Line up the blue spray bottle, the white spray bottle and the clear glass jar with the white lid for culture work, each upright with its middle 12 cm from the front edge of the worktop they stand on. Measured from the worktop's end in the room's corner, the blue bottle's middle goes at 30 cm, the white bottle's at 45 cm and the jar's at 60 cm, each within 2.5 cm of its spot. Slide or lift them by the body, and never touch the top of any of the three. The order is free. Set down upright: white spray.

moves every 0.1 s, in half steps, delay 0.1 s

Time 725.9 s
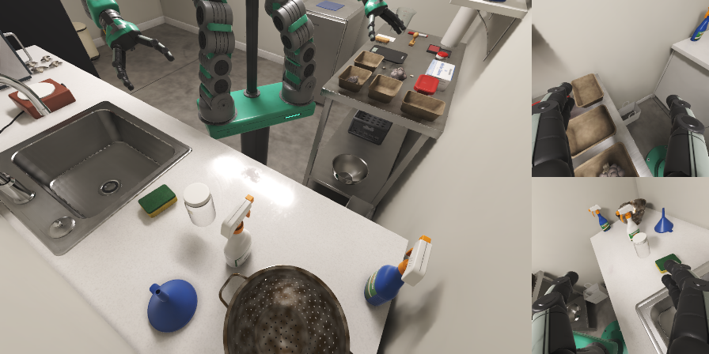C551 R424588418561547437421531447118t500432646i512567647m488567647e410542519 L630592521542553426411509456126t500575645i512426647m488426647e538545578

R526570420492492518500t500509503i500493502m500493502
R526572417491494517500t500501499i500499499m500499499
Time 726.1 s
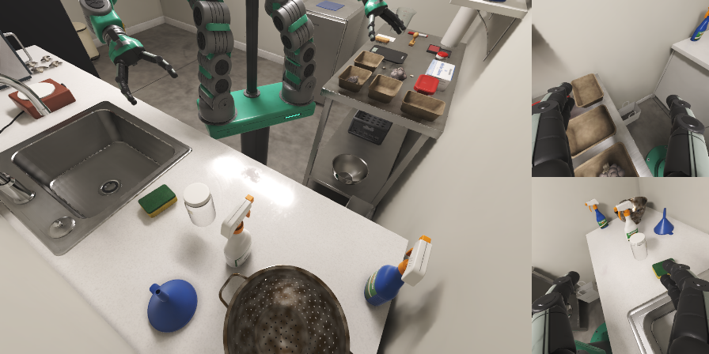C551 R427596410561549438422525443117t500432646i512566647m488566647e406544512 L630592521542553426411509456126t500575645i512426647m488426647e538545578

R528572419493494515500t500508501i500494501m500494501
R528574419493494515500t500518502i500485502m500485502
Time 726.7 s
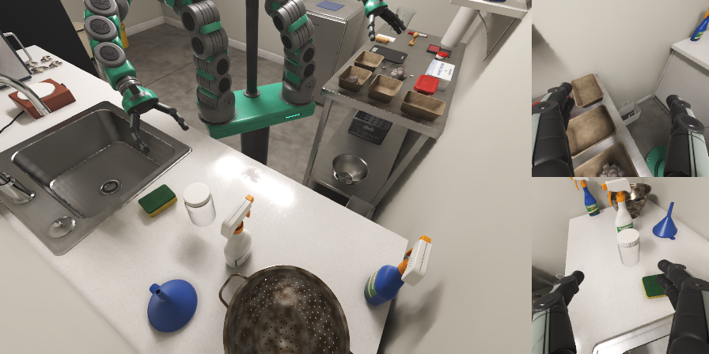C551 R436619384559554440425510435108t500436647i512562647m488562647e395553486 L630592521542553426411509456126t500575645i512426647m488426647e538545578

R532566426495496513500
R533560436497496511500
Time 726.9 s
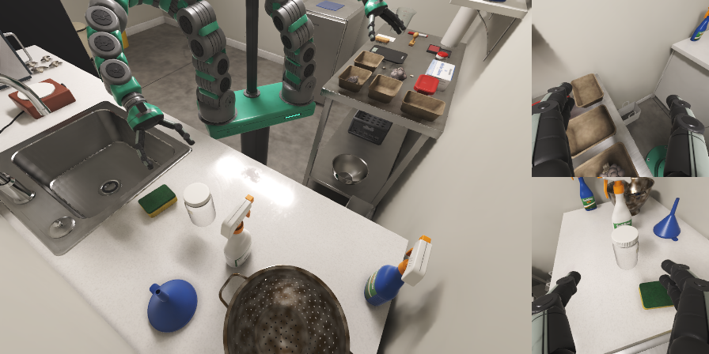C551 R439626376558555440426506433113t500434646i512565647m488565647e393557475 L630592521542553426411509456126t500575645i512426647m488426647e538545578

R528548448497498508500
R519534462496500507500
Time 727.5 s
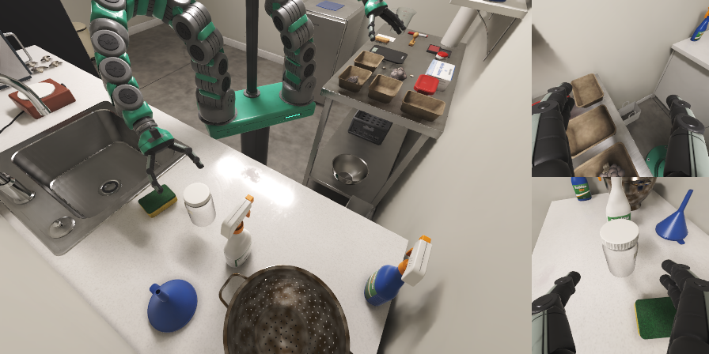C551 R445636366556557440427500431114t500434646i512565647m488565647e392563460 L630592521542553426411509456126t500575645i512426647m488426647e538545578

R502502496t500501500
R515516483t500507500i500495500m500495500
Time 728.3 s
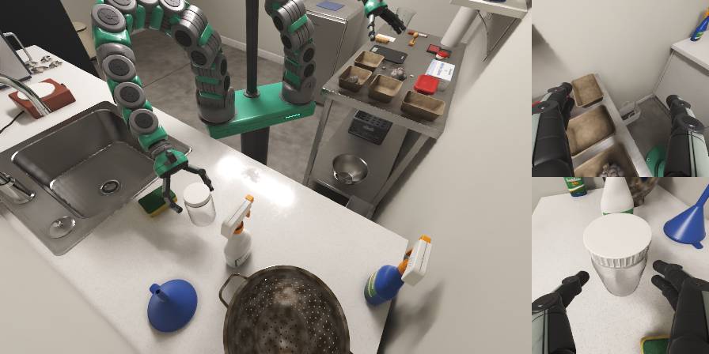C551 R456647354557557441427500431088t500447646i512553647m488553647e394572444 L630592521542553426411509456126t500575645i512426647m488426647e538545578

R515514483t500500499i500498500m500498500
R509508492t500506500i500496500m500496500
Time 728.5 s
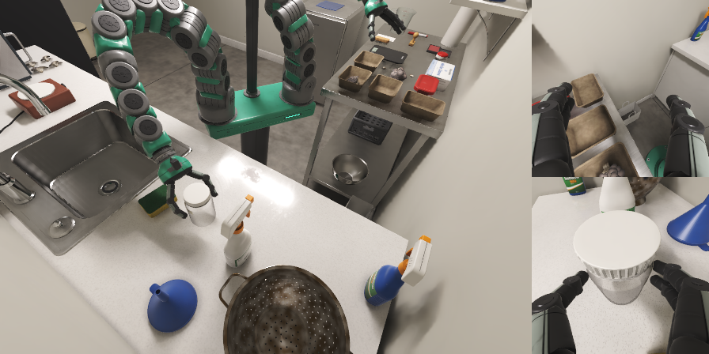C551 R458650351557557441428500431082t500449646i512548647m488548647e395574440 L630592521542553426411509456126t500575645i512426647m488426647e538545578

Rt500498499i500504500m500504500
hold
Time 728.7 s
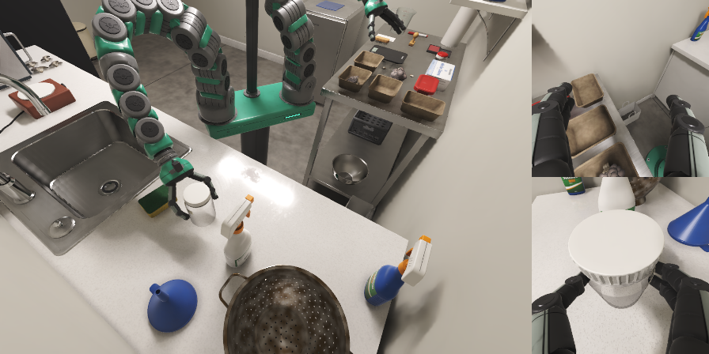C551 R459650350556557440427500431081t500450646i512548647m488548647e396575439 L630592521542553426411510456126t500575645i512426647m488426647e538545578

hold
Rt500503500i500497500m500497500
Rt500507500
hold
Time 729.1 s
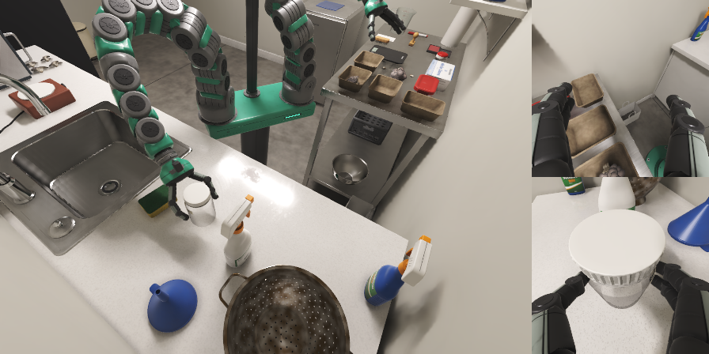C551 R459650350556557440427500431084t500449645i512550647m488550647e396575439 L630592521542553426411510456126t500575645i512426647m488426647e538545578

Rt500504500i500496500m500496500
Rt500501500i500496500m500496500
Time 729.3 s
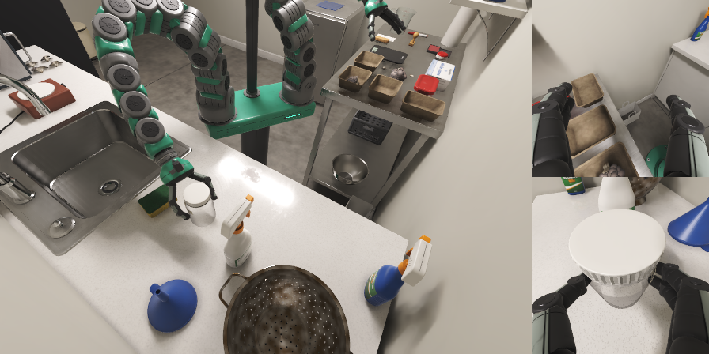C551 R459650350556557440427500431076t500454645i512547647m488547647e396575439 L630592521542553426411509456126t500575645i512426647m488426647e538545578

Ri500496500m500496500
Rt500502500i500495500m500495500
Rt500503500
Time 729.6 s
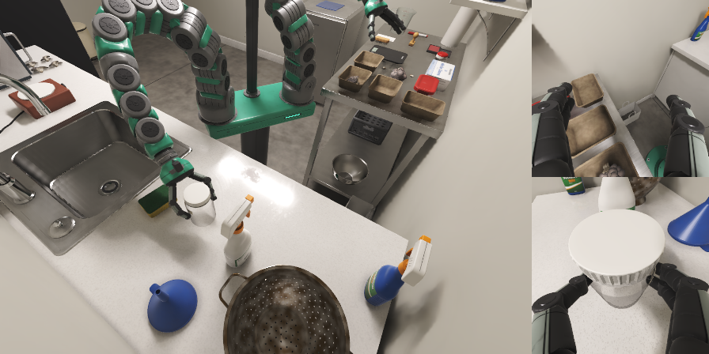C551 R459650350556557440427500431072t500454646i512544647m488544647e396575439 L630592521542553426411509456126t500575645i512426647m488426647e538545578

Rt500499500i500495500m500501500
Rt500506500m500496500
Rt500518498i500488499m500487499
Rt500530494i500479496m500478496
Rt500532492i500476495m500475495
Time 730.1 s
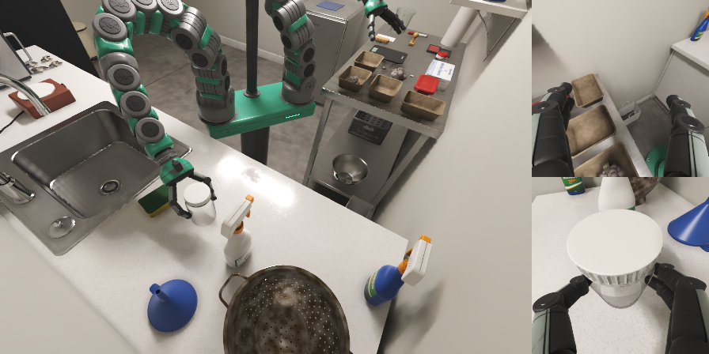C551 R459650350556557440427500431068t500456646i512541647m488542647e396575439 L630592521542553426411509456126t500575645i512426647m488426647e538545578

Rt500533492i500474495m500474495
Rm500474495
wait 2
R499492499
R500482503
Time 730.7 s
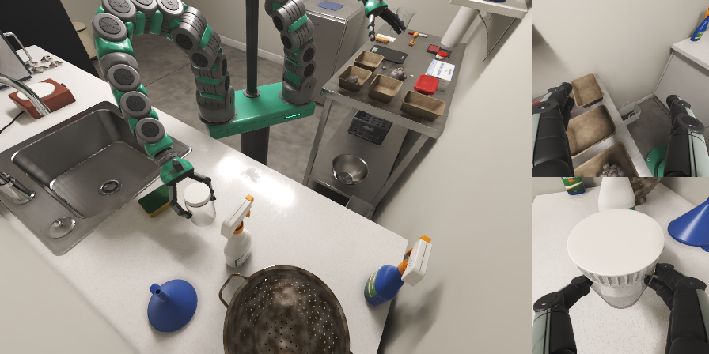C551 R459650350556557440427500431066t500457645i512541647m488542647e396575439 L630592521542553426411509456126t500575645i512426647m488426647e538545578

R504480513500496500500
R508484526500490500500
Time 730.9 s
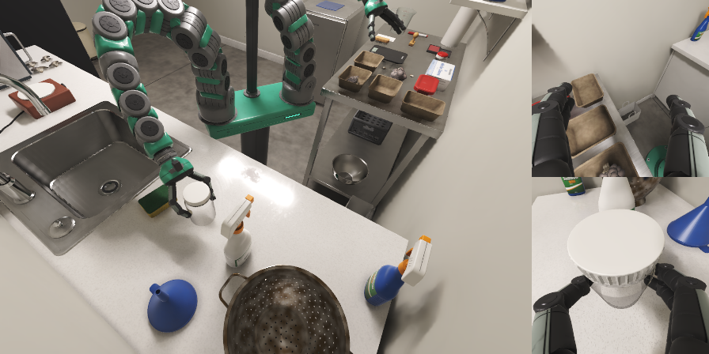C551 R459649350556557440427500431066t500457645i512541647m488542647e397574439 L630592521542553426411510456126t500575645i512426647m488426647e538545578

R514484544500482500500
R520484561500476500500
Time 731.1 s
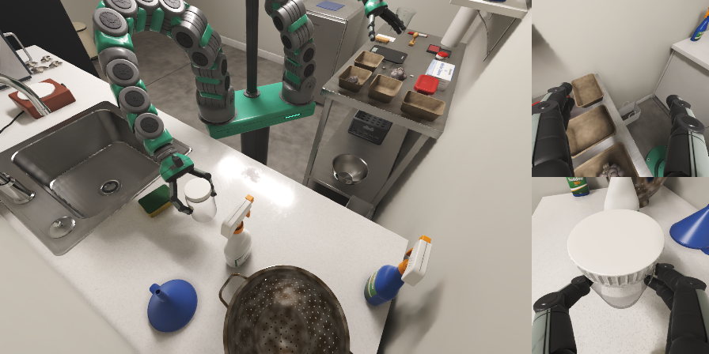C551 R460647353558557442430500429066t500457645i512541647m488542647e397572441 L630592521542553426411510456126t500575645i512426647m488426647e538545578

R525490576500470500500
R527496584500466500500
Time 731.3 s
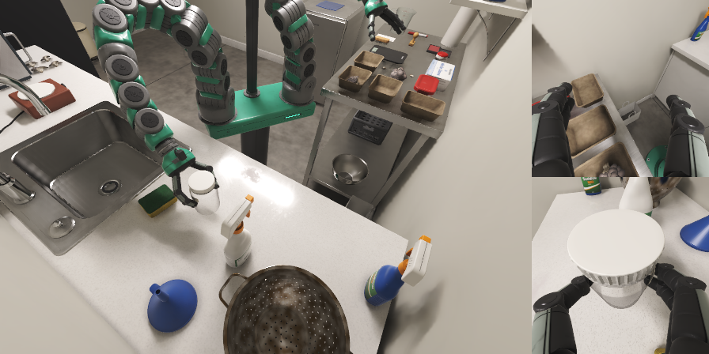C551 R462646360563557447436500423066t500457645i512541647m488542647e396571444 L630592521542553426411510456126t500575645i512426647m488426647e538545578

R530500590501464499500
R530502590501464499500
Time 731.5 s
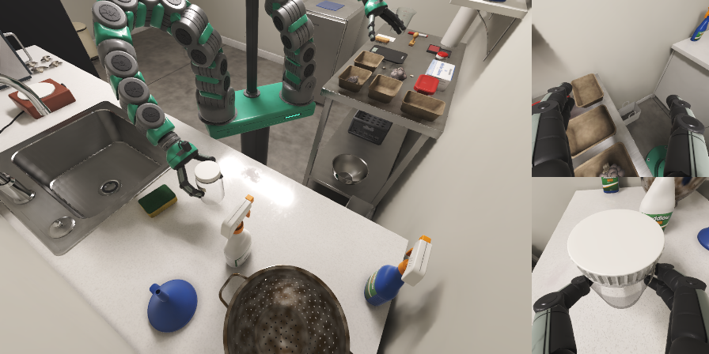C551 R465645368568557455445499416066t500457645i512541647m488542647e395570448 L630592521542553426411509456126t500575645i512426647m488426647e538545578

R529506583501466499500
R524508569501472499500
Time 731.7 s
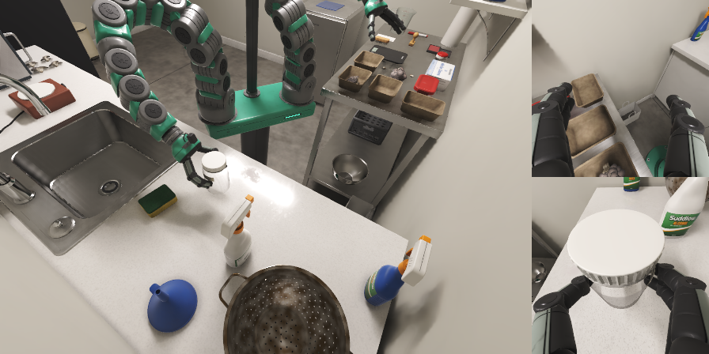C551 R468645378573557463456500410066t500457645i512541647m488542647e393570451 L630592521542553426411509456126t500575645i512426647m488426647e538545578

R517508553503478500500
R509508533501486501500
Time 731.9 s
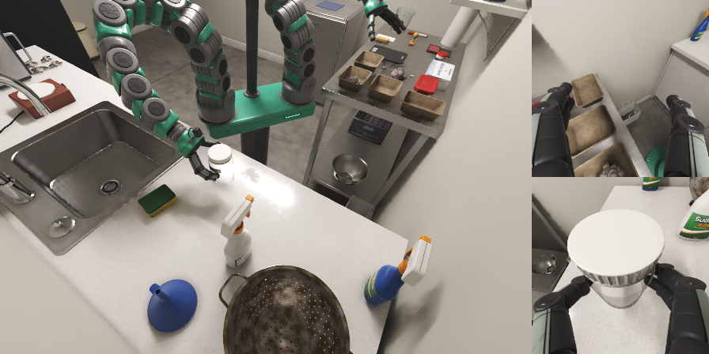C551 R471646386577557471465500406066t500457645i512541647m488542647e393571452 L630592521542553426411509456126t500575645i512426647m488426647e538545578

R505506517500492500500
hold
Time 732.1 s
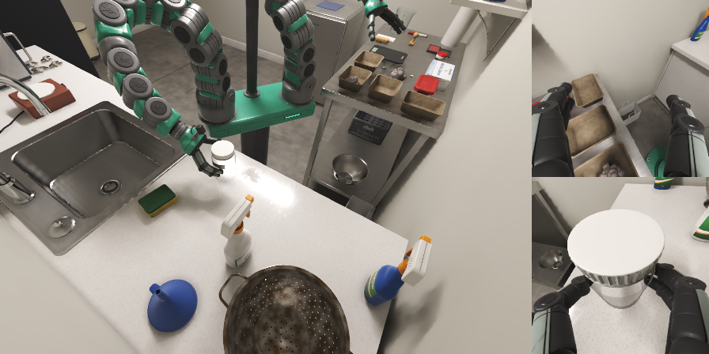C551 R472647389578558475470500405066t500457645i512541647m488542647e393571452 L630592521542553426411509456126t500575645i512426647m488426647e538545578

hold
hold
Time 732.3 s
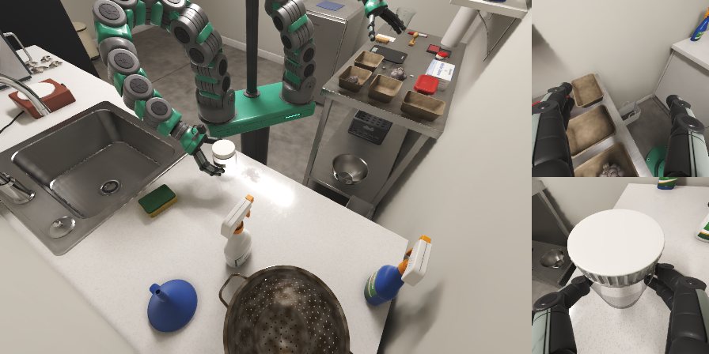C551 R473647390578557476471500404066t500457645i512541647m488542647e392571452 L630592521542553426411509456126t500575645i512426647m488426647e538545578

R500508500
R500516500
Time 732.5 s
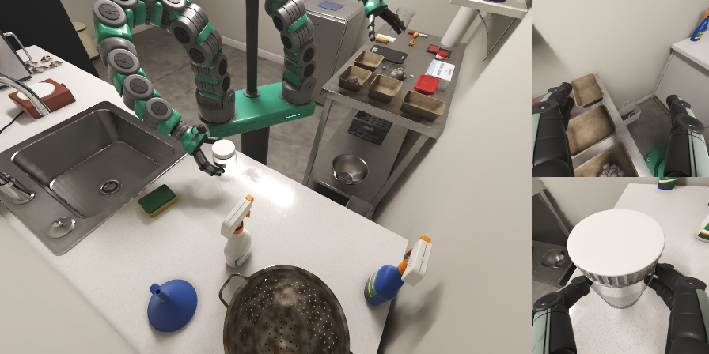C551 R473647390578557476471500404066t500457645i512541647m488542647e393571452 L630592521542553426411509456126t500575645i512426647m488426647e538545578

R500516500
R500510500
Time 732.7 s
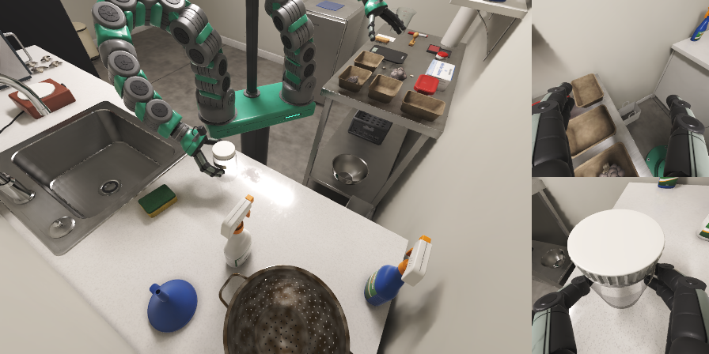C551 R473649390579557477471500404066t500457645i512541647m488542647e392573452 L630592521542553426411509456126t500575645i512426647m488426647e538545578

R499506499
hold
